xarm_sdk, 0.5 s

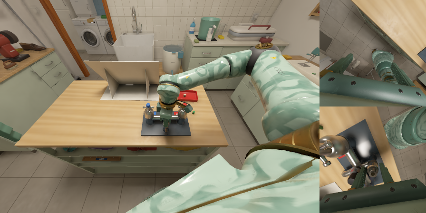R 381 -200 98, 0 0 -100, -79 62 0, 39. L 413 303 281, 0 0 -100, 0 -100 0, 110. Base. Head -27 48. Camera 131 -36 538, 59 -30 -75, -45 -89 0
right.set_servo_cartesian([381.2, -199.9, 97.9, -179.9, 0.0, -128.1])
right.set_gripper_position(300)
left.set_servo_cartesian([413.1, 303.0, 281.0, 180.0, 0.1, 0.0])
left.set_gripper_position(850)
base.move(0.0, 0.0, 0.0)
head.move(-26.9, 48.2)

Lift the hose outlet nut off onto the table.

right.set_servo_cartesian([380.7, -200.5, 98.1, -180.3, 0.3, -190.1])
left.set_servo_cartesian([413.2, 302.9, 280.8, 180.0, 0.1, 0.0])
base.move(0.0, 0.2, 0.0)
